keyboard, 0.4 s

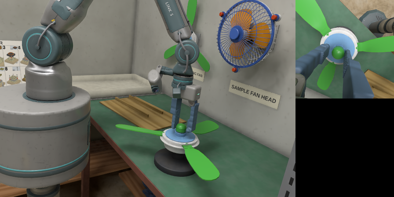R 131 339 795, 0 100 0, -80 0 60, 43. Camera 481, 3 31 95, 100 -10 0

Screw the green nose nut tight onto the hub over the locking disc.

> a2 s16 q51
